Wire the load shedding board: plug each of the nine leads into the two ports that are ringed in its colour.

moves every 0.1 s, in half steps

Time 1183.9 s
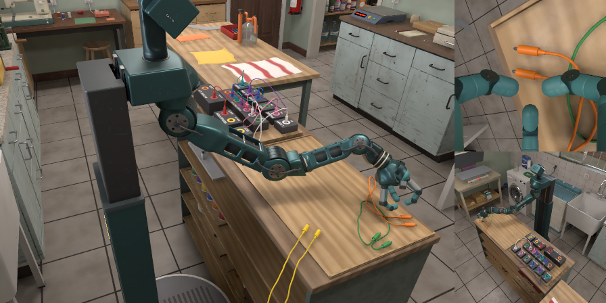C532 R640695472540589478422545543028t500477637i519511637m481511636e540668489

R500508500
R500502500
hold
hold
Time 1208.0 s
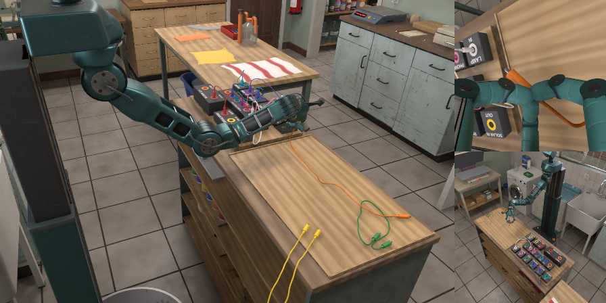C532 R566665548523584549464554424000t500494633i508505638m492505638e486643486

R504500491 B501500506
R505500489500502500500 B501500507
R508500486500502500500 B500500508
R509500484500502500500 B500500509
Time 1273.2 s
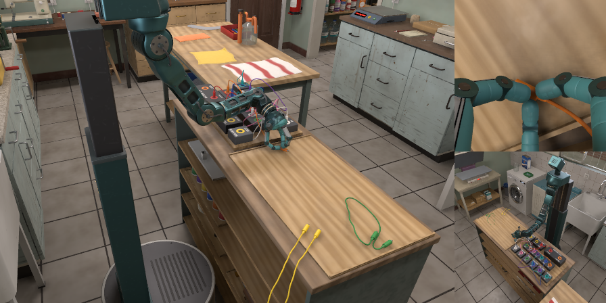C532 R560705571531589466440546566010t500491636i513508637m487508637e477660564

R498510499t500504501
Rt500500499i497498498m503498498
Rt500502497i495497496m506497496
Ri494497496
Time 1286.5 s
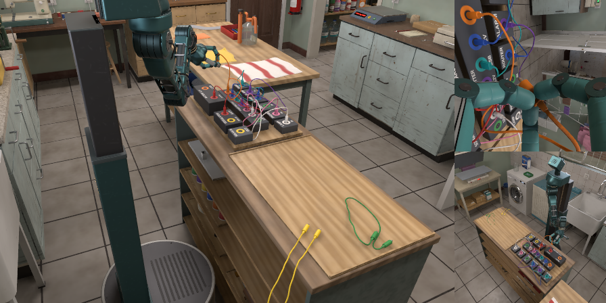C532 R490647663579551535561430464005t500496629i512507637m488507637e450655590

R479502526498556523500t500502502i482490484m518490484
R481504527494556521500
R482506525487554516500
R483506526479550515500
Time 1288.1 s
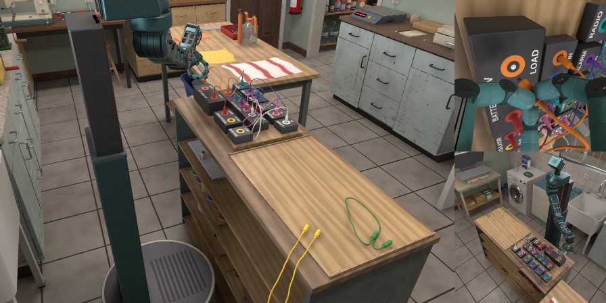C532 R473675684549587506587452493005t500496629i512507637m488507637e452626615

Ri481491483m519491483
Ri481491483m519491483
Rt500500503i481491482m519491482
Ri481491482m519491482
R500502500i481491482m519491482
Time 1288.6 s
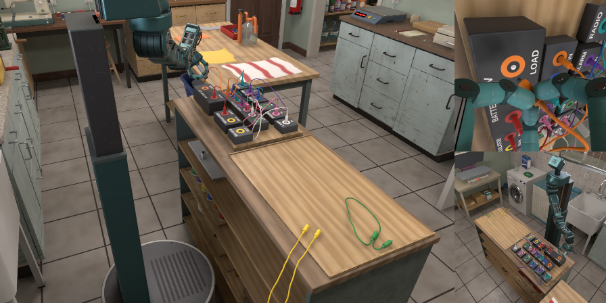C532 R473675684549587506587452493005t500496629i512507637m488507637e452627614

R495516502500500485500i481491482m519491482
R488534508498500467500i481491482m520491482
R489534506497500469500i481491482m520491482
R497518501t500500503i481491482m520491482
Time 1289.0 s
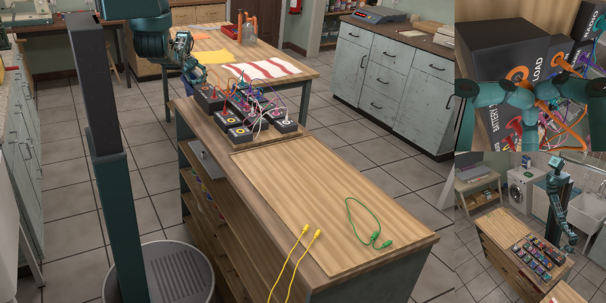C532 R472680685564577504577437494005t500495629i512507637m488507637e446626615

R506510496t500500504i481491482m520491482
R511508494i481491482m520491482
R509506493i481491482m520491482
R507506494i481491482m520491482
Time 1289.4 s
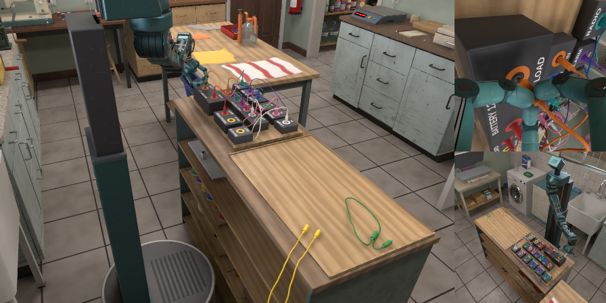C532 R474682683563577505577437494006t500495630i512507637m488507637e446628614

R503508497i481491482m520491482
R500508500t500502502i480491482m520491482
Ri480491482m520491482
Ri480491482m520491482
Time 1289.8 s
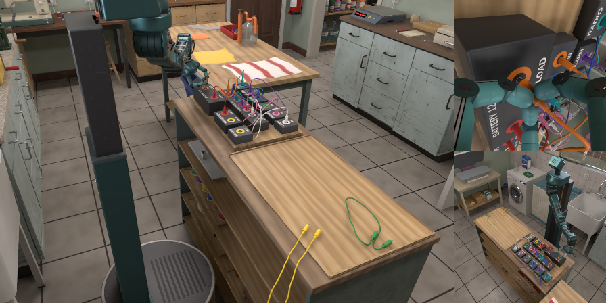C532 R474682683564577505577437493006t500494631i512507637m488507637e447629614

Ri480491482m520491482
Ri480491482m520491482
Ri480491481m520491482
R500508500t500503500i478490478m522490479
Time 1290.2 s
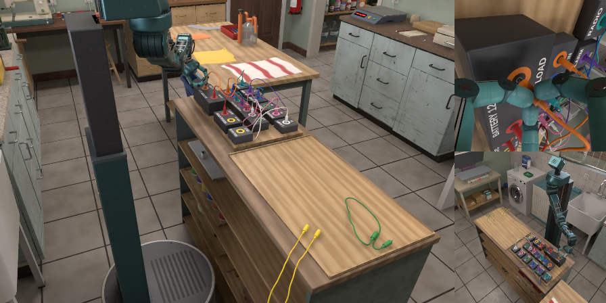C532 R474682683564577505577437493006t500494631i512507637m488507637e447629614

R498510499t500504500i478490478m522490479
R498514499499500502500i478490478m522490479
R498516499498500506500t500503501i478490478m522490479
R498518499499500508500t500502502i478490478m523490479
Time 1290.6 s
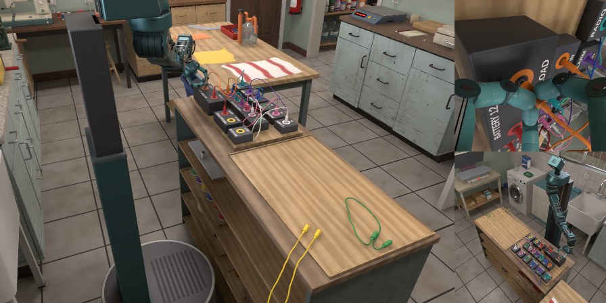C532 R474684683562578505578438493004t500497629i512507637m487507637e447628614

R498520499499500508500i478490478m523490478
R498520499497500507500t500499505i478490478m523490478
R498516499498500506500i477490478m523490478
Ri477490478m523490478
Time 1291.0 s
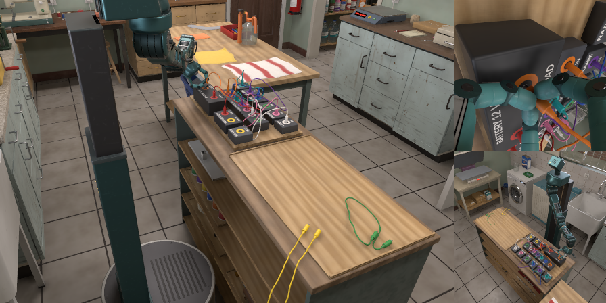C532 R474685683559581504581441493004t500497628i512507637m487507637e448628614

Ri477490478m523490478
Ri477490477m523490478
Rt500498505i477490477m523490478
R498504499t500498506i477490477m523490478
R498496499i477490477m523490478
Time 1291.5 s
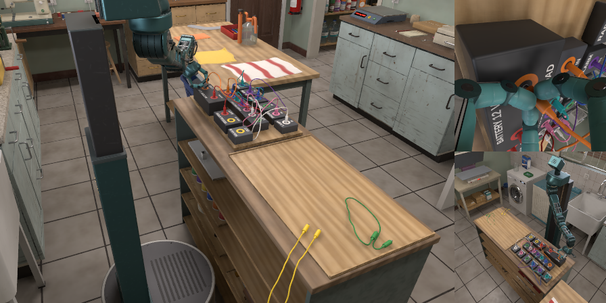C532 R474685683559581504581442493004t500497628i512507637m488507637e448628614

R498494499i477490477m524490477
R501496498499500502500i477490477m524490477
R501496498t500500503i477490477m524490477
Ri477490477m524490477
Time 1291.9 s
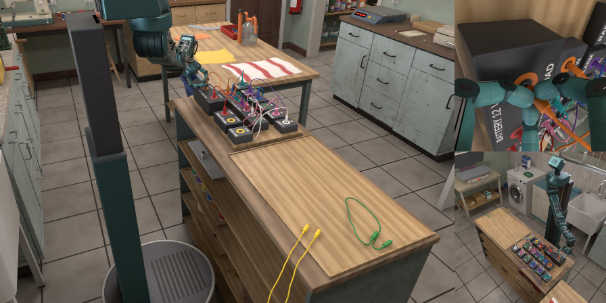C532 R473685683558581504582442494006t500495631i512507638m488507638e449628614

Rt500502502i477490477m524490477
Ri477490477m523490477
Ri477490477m523490477
R498500499500498504500i477490477m523490477
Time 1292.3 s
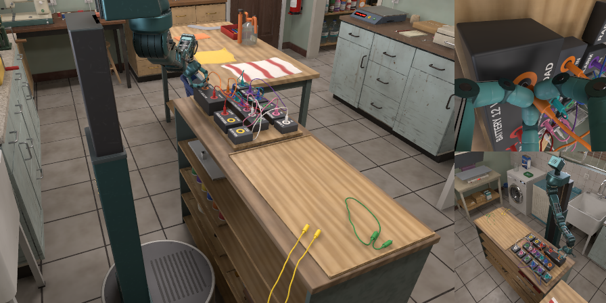C532 R474685683558581504581442494006t500494631i512507638m488507638e449628614

R498500499501498509500i477490477m523490477
R498500499500498517500i477490477m523490477
R498500499499498523500i477490477m523490477
R498500499500498528500t500502501i477490477m523490477
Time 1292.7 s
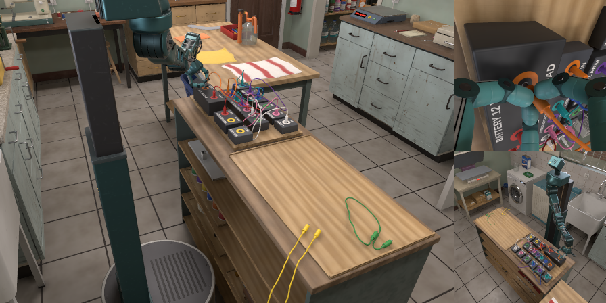C532 R474685683548588505588452495006t500494632i512507638m488507638e452627614

R496500499500498528500i477490477m523490478
R496500499501500520500i477490477m523490478
Ri477490477m523490478
Rt500503500i477490477m523490478
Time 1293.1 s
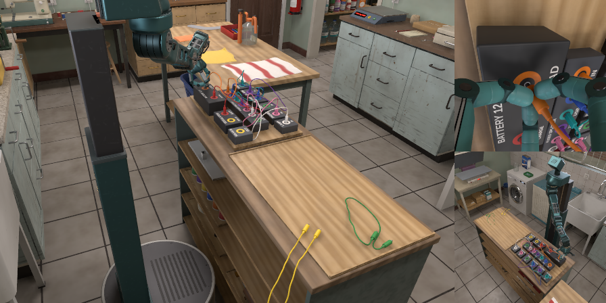C532 R473685683535593506594465495006t500494632i512507638m487507638e457625614

R496502500i477490477m523490478
Ri477490477m523490478
Ri477490477m523490478
Rt500503499i477490477m523490478
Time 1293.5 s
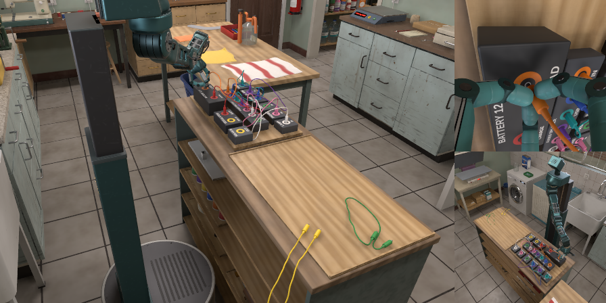C532 R473685683535593506594465495006t500494632i512507638m487507638e456625614

Ri477490477m523490478
Ri477490477m523491478
Ri477490477m523491478
Ri477490477m523491478
Ri477490477m523491478
Rt500504498i477490477m523491478
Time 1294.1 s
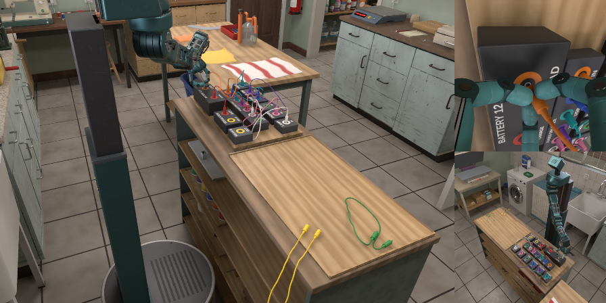C532 R473685683535593506594465495007t500494633i512507638m487507638e456625614

Rt500503499i479491480m521492481
R498500499t500501500i480492482m520493483
Ri488495491m512496491
Rt500501500i498499499m501499499
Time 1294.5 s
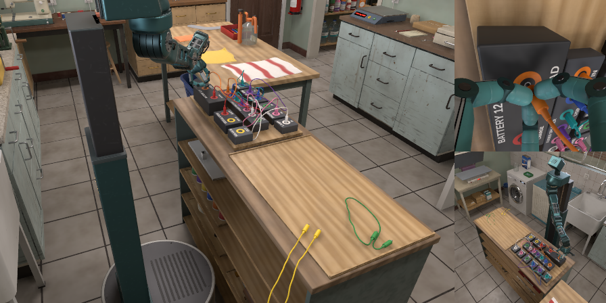C532 R473685683535593506594465495007t500493633i512507638m487507637e457625614

Rt500499500i501500500m499500500
Rt500498500i501501500m499501500
Rt500497500i502501500m498501500
Rt500496500i502501500m498501500
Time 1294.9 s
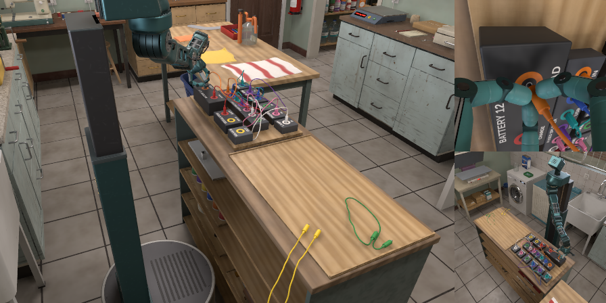C532 R473685683535593506594465495010t500492633i514508638m486508638e456625614

Rt500493501i504502499m496502499
Rt500493503i503501499m497502499
Rt500494503i501501499m500500499
Rt500496502
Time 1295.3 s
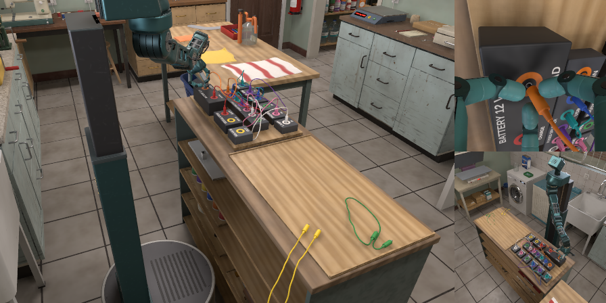C532 R473685683535593506594465495020t500484635i516509637m483510637e456625614

R503498499
R507492498
R509490499t500501500i498499499m501499499
Rt500504499i495497497m505497497
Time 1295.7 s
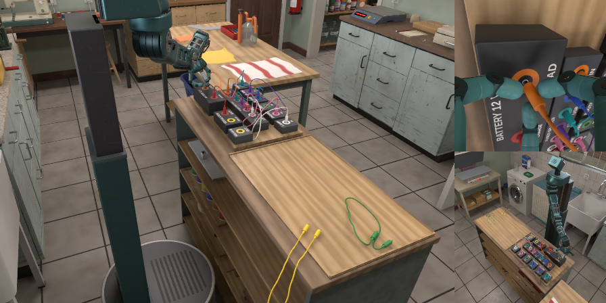C532 R474683683535593506594465495020t500482636i516509637m484509637e457625614

R503494499t500501500i498499499m502499499
R501486498t500504498i494497496m506497496
R500478500t500499501i500500501m499500501
R500474500i501500501
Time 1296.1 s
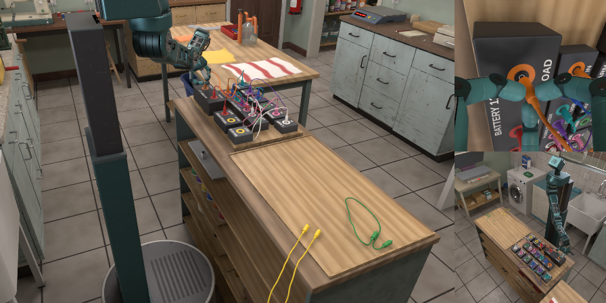C532 R474681683535593506594465495012t500486635i512507635m488507634e457625614

R500478500m498501503
Rm499501501
hold
Rt500502500i498499500m502499500
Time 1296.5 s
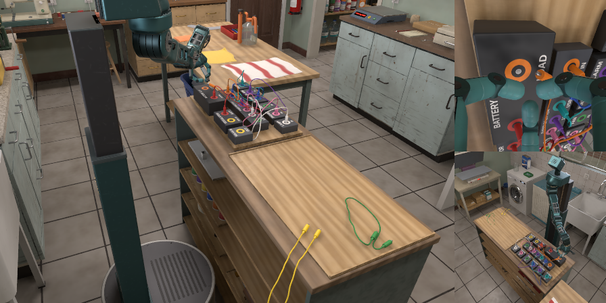C532 R474678683535593506594465495016t500484636i514508636m486508637e457625615

Rt500505500i496498500m504497500
hold
Rt500504500i496498500m505497500
Rt500504500i496498500m505497500
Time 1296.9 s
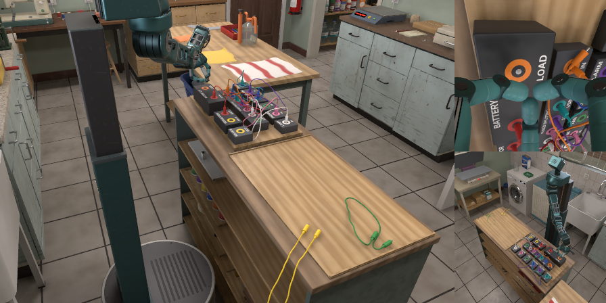C532 R474678683535593506594465495007t500489636i511506636m490506637e457625615

Rt500504500i496498500m505497500
Rt500504500i496497500m505497499
Rt500505500i495497500m504498499
Rt500502499i497498498m503498498
Rt500503498i496498497m505497497
Rt500503497i495497496m506497496
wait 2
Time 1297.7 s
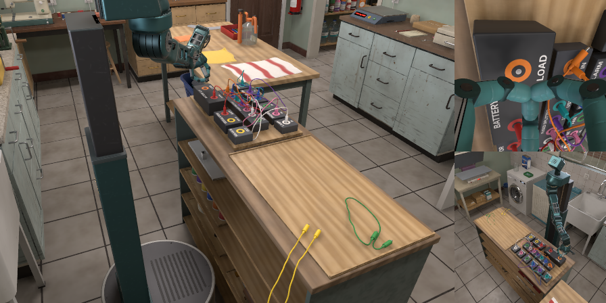C532 R474678683535593506594465495000t500492637i507504637m494504638e457625615

R500484500497504497500t500502498i497498497m504498497
R500466500497508492500t500495499i504502498m497502498
R497450501498510489500t500486500i512507499m488507499
R497444501498510484500t500483501i514508499m485509499
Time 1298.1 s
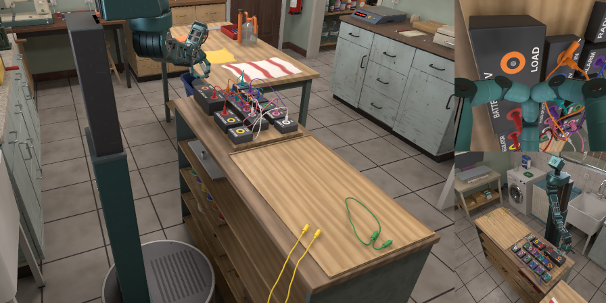C532 R474672683540592502591460491006t500488636i510506636m491505636e456622616

R497440501500510483500t500487501i512507501
R498442499500508483500t500494500
R498450499500504483500
R500464500501498486500
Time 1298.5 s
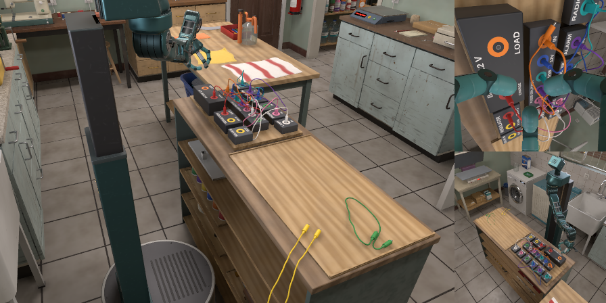C532 R474659683552586500585449486033t500475637i522512637m479512636e452619618

R500490500500488489500
R501512498498484493500
R501514498498488495500
hold
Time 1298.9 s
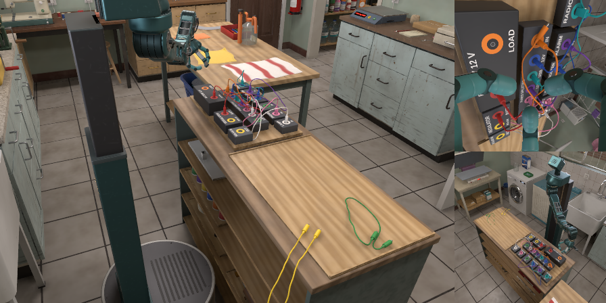C532 R474659683557582504582444494034t500475637i522513637m478513637e450622617

R500500500500500500500
hold
hold
R500490500e500490500
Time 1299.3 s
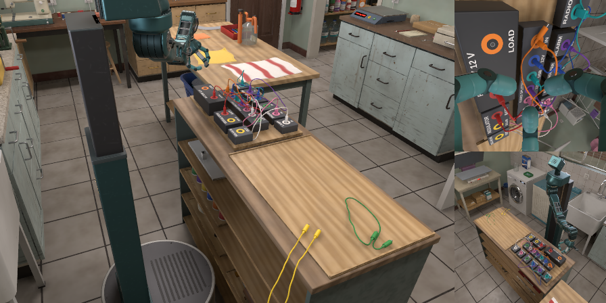C532 R474659683557582504582444494034t500475637i522513637m478513637e450622617

R500474500e500474500
R500458500e500460500
R498450499e500456500
R499452497e499456502
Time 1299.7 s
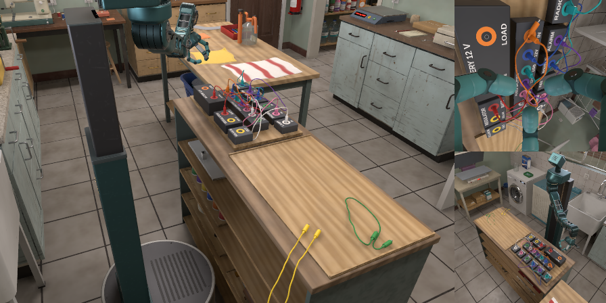C532 R474650683557582504582444494034t500475637i522513637m478513637e450614617

R501458498e500458500
R502470501e501462498
R500486500e499480497
hold
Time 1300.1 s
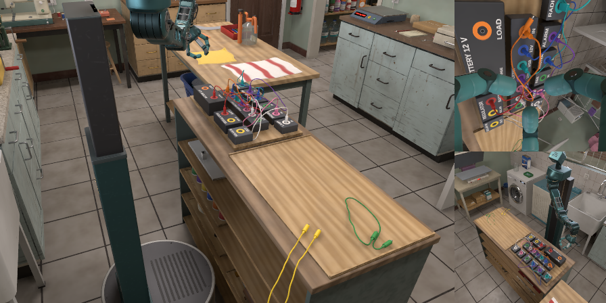C532 R474644683557582504582444494034t500475637i522513637m478513637e450607617

hold
hold
hold
hold
B493500500
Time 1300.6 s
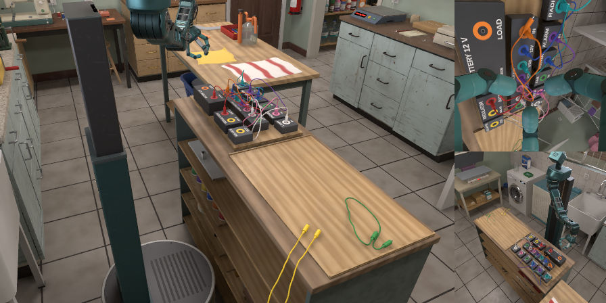C532 R474644683557582504582444494034t500475637i522513637m478513637e450607617

B481500500
R496498499 B466500500
B454500500
B446500500
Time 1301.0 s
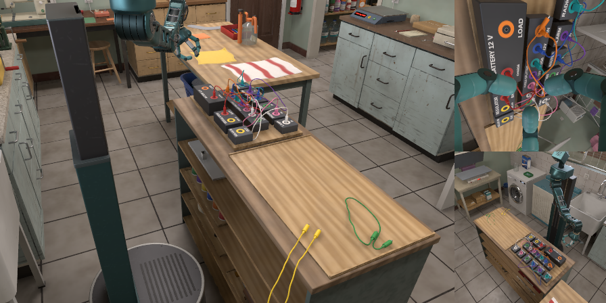C532 R460645677556583504583444494034t500475637i522513637m478513637e438607612

B442500500
B442500500
B445500500
B453500500
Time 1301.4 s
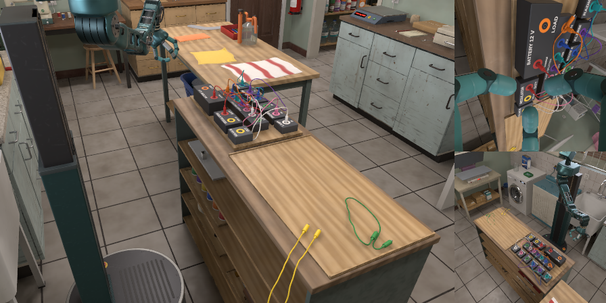C532 R436644666557582504582444494034t500475637i522513637m478513637e415607602

B464500500
B478500500
B491500501
B500500508
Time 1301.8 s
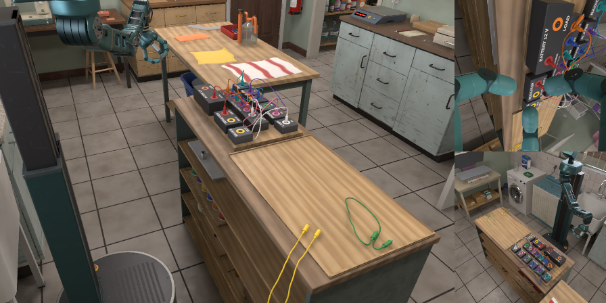C532 R428644663557582505582443494034t500475637i522513637m478513637e404607597

B503500519
B502500533
R494498500 B502500545
R487496499 B502500555
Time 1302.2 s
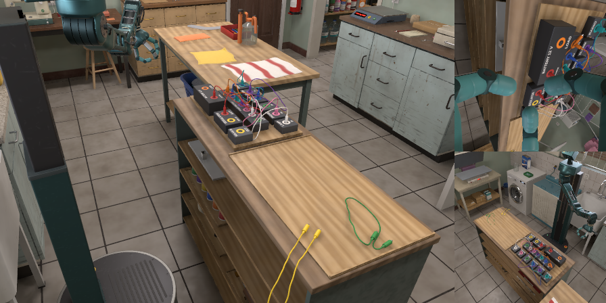C532 R413644669556582511583444503034t500475637i522513637m478513637e398607600

B503500563
R500500500 B503500569
B504500572
B504500575
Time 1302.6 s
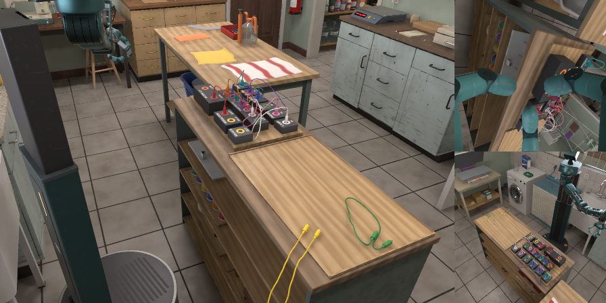C532 R380644673552582522580444521034t500475637i522513637m478513637e380607602

R498500499 B504500575
B503500573
B503500569
B503500562
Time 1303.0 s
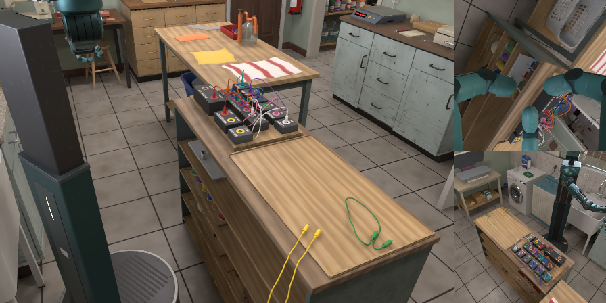C532 R346644670546582533574444537034t500475637i522513637m478513637e361607601

B503500552
B502500542
R504500502 B501500531
R503500501 B501500518
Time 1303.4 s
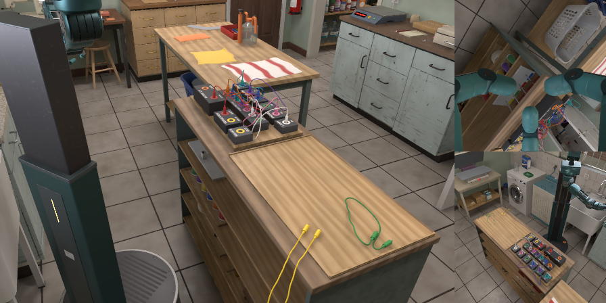C532 R329644665542582538569444546034t500475637i522513637m478513637e350607598

B502500507
R504500500 B510500500
B524500499
B539500499
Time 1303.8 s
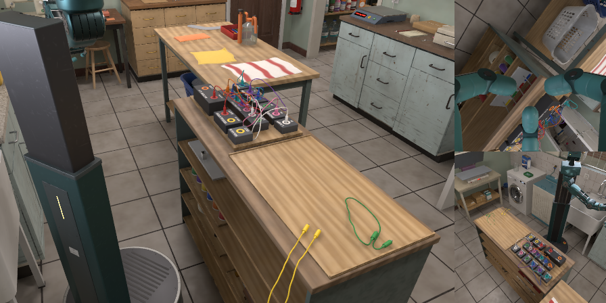C532 R331643670542582539568443546034t500475637i522513637m478513637e352607602

B550500500
B556500500
R502502508 B558500500
B556500500
